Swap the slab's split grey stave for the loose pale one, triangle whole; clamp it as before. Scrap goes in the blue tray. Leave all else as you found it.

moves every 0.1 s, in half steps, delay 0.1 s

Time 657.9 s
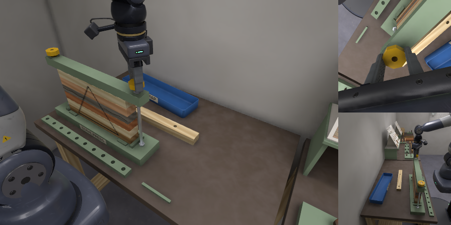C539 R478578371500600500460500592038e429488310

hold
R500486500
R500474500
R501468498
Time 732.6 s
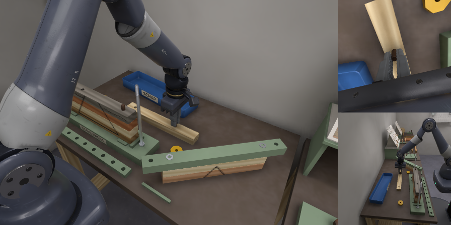C539 R506633397500600500443500418010e469510356

R500502497
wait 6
R500498497
hold
hold
R498498499500500500524
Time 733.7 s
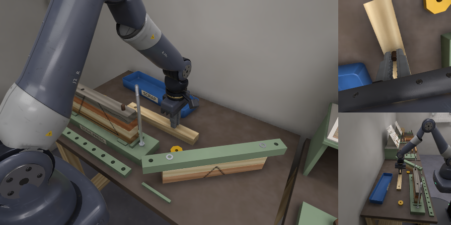C539 R506634397500600500443500418010e470511356

hold
hold
hold
hold
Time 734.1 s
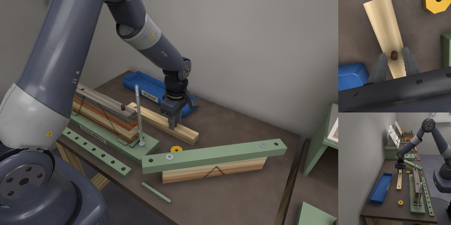C539 R505634397500600500443500418034e470511356

hold
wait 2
R500468497
R500434497
R501402498
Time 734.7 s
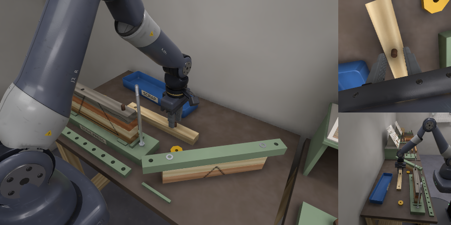C539 R505630397500600500443500418034e469510355

R498386499
R486378492
R466384485
R436408472
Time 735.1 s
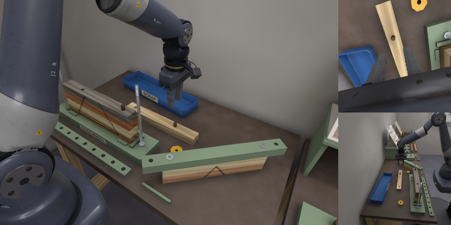C539 R503605396500600501443501418034e460500344

R409432462
R395456456
R388470453
R389478454
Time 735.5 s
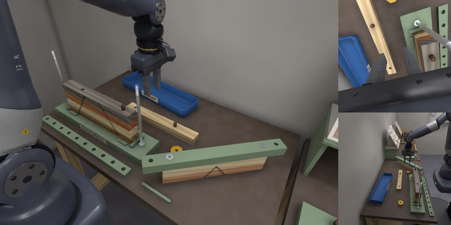C539 R483592388501600501443501418034e444491330

R400488457
R432524471
R462558484
R486568495
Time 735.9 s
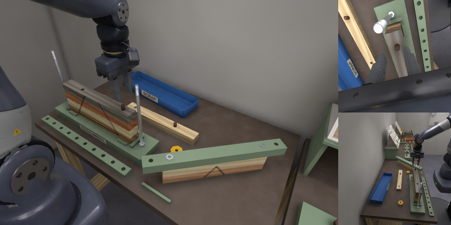C539 R465593381501600501443501418034e433488317

R494558498
R498532499
R501510498
hold
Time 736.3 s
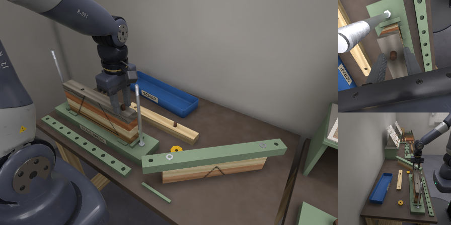C539 R464603380500600500443500418034e436489323

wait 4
R502500501
hold
hold
hold
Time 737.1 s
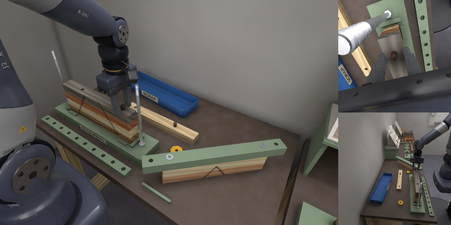C539 R464603381500600500443500418034e436489323

hold
R503500500500500500466
hold
hold
hold
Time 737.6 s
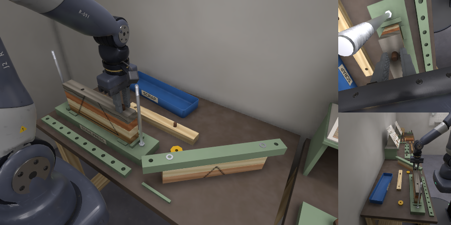C539 R465604381500600500443500418018e437489324

hold
hold
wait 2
R500482500
R500466500
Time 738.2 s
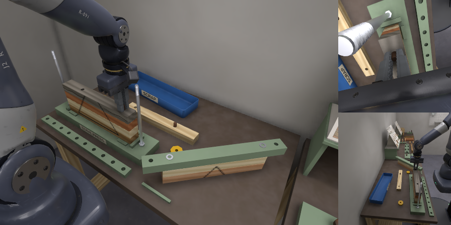C539 R465603381500600500443500418010e437489324

R500460497
R502462501
R501468516
R501482536
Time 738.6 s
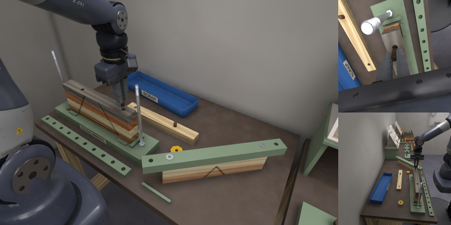C539 R465595381500600500443500418010e434489319

R501518566
R503552590
R503568602
R504568605
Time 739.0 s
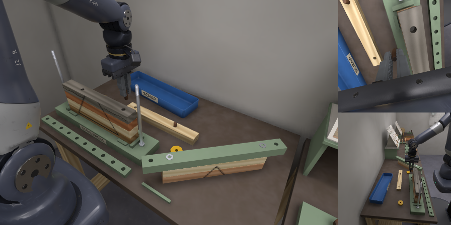C539 R465601397500600499443500418010e439491331

R502568604
R503566600
R503554580
R502538557
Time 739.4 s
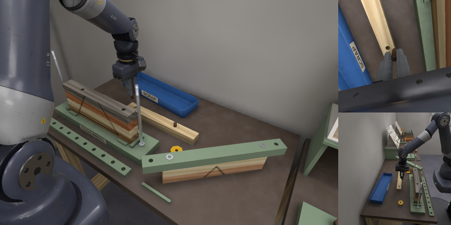C539 R466616421500600499443499418010e446504359

R501518528
R501504508
R501498498
hold
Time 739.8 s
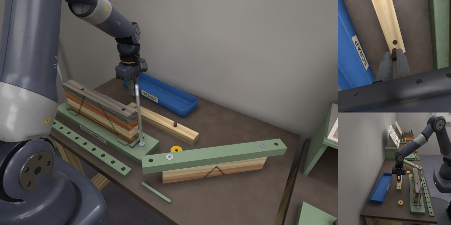C539 R466619425500600500443500418010e446506363

hold
hold
R500498497
hold
R500498497
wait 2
R501518496
R501540496
R501544498
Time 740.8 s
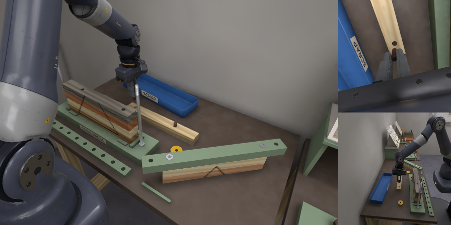C539 R466623424500600500443500418010e447508365

R501536498
R500526497
R500520497
R500518497
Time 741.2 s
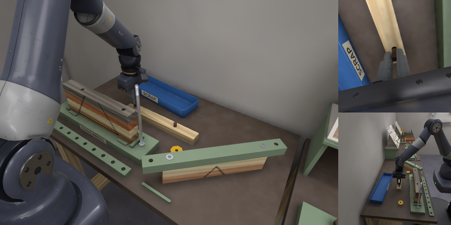C539 R466629424500600500443500418010e448510367

R501518498
R500518497
R500516497
hold
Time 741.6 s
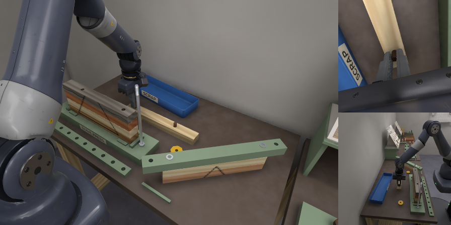C539 R466633424500600500443500418010e449512370

R501502498
hold
hold
R500498497500500500524
hold
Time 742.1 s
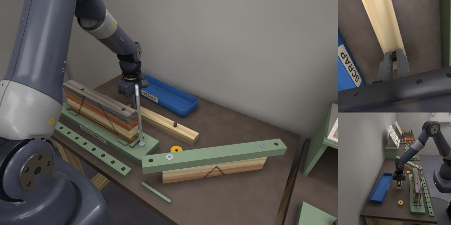C539 R466634424500600500443500418015e449513370

hold
hold
R501498498
hold
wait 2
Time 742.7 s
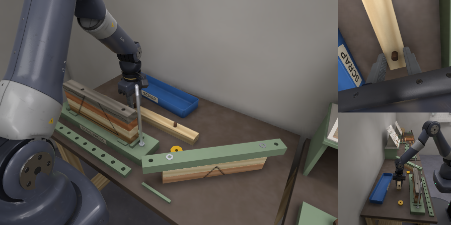C539 R466634424500600500443500418034e449513370

R500498497500500500528
hold
hold
hold
hold
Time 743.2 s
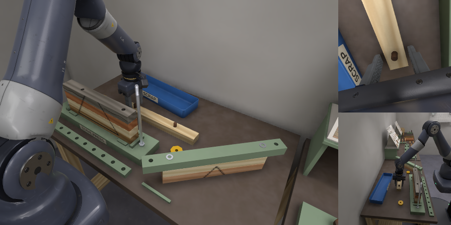C539 R466634424500600500443500418059e449513370

hold
R501484498
R501454498
R500420497
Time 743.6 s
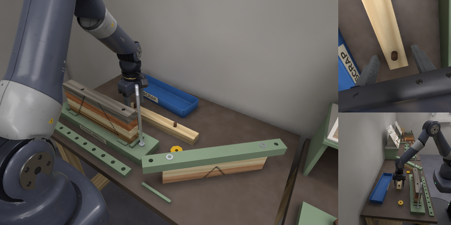C539 R466632424500600500443500418062e448511368

R500394497
R488388486
R470396467
R448422446
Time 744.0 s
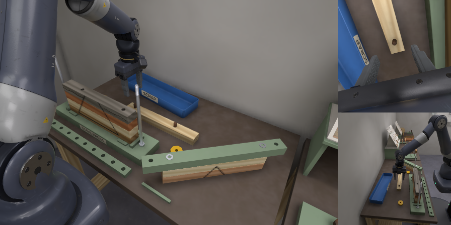C539 R465613423500600500443500418062e445503359

R428450429
R415468416
R413476412
R428496426
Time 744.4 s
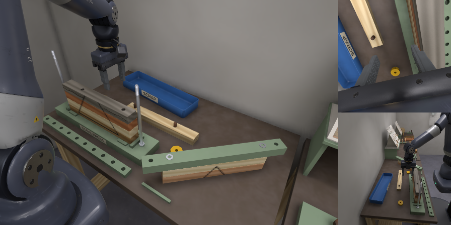C539 R448599407501600500443501418062e434492336

R450526447
R474548471
R490558487
R498546496
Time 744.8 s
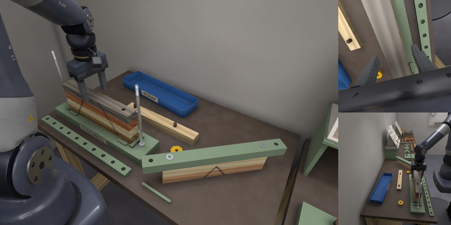C539 R438606397501600500443500418062e432492335

R501522498
R500504500502500501500
hold
R501498498
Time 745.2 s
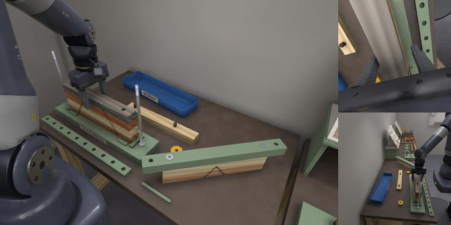C539 R438610397500600500443500418062e433492338

R503498500
R505498504
R505500506
R503500502
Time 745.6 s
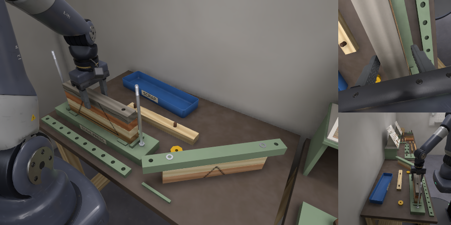C539 R439610398500600500443500418062e433492338

hold
R501498498500500500460
R501500498500500500460
R501500498500500500460
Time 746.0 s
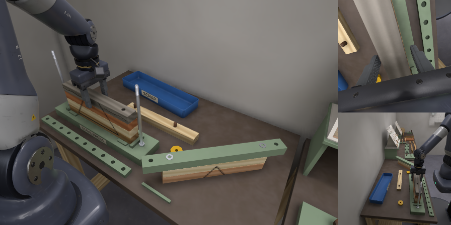C539 R439610398500600500443500418051e433492338

R501500498500500500460
R501498498500500500460
R501498498500500500490
R501498498500500500490
R501498498500500500490
hold
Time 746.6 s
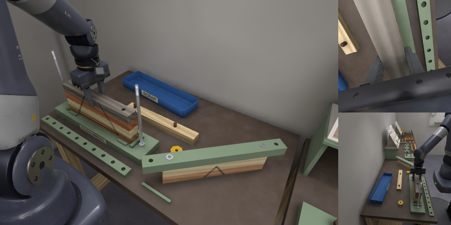C539 R439610398500600500443500418040e433492338

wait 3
R501488498
R501480498
R500474497
R500472497
R500470500
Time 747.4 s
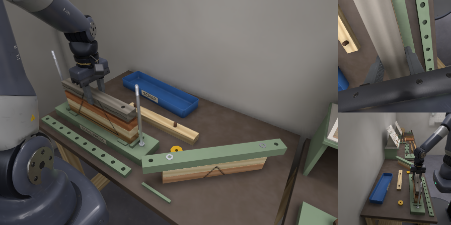C539 R439606398500600500443500418040e433491335

R500470500
R501480498
R501492498
hold
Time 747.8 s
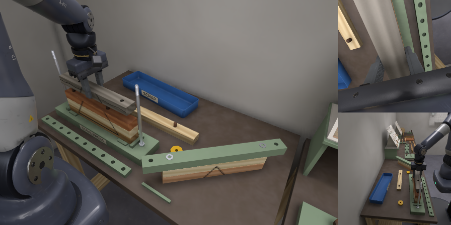C539 R439602398500600500443500418040e432491332

R501498498
R503496500
R513484512
R527478530500502500500
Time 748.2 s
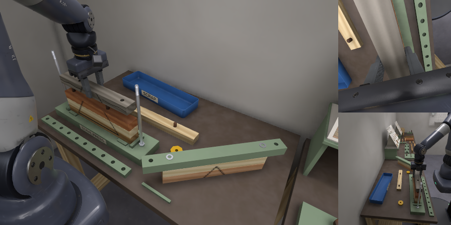C539 R440601399500600500443500418040e433491333

R550500557500504500500
R567528578500504500500
R576540589500506500500
R577540590
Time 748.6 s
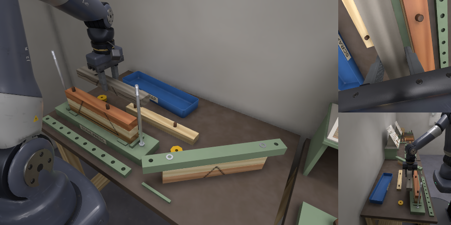C539 R451603412500600499441499419039e436494343

R577542590503504500500
R577542590503506500500
R578540589501506498500
R577540590501504498500
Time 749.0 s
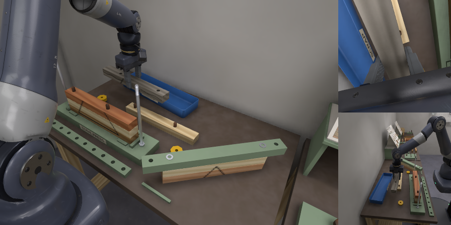C539 R468613432499600499438499422039e446506363

R576540589501504498500
R574538585503504500500
R562532571503504500500
R543522550
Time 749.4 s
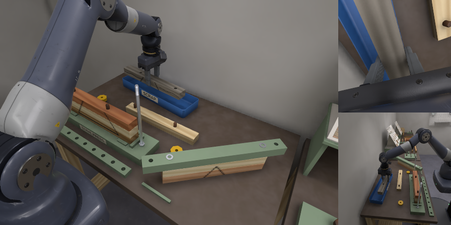C539 R485623453499600499435499424039e458529381

R521508526
R507500508
hold
hold
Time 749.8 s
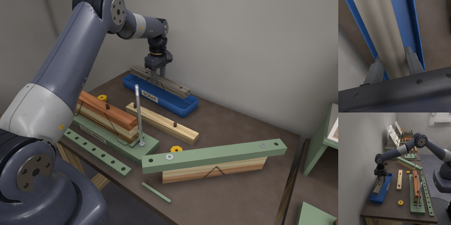C539 R488624457500600500435500424039e459533384

R498522499
R498548499
R500558497
R500548497
R500528497
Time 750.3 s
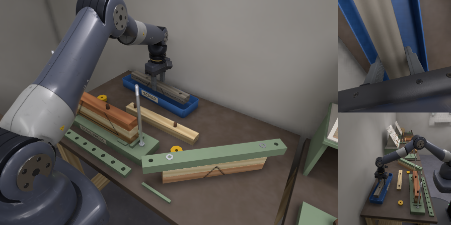C539 R488633457500600500435500424039e460537386

R500508497
hold
hold
hold
R500500497
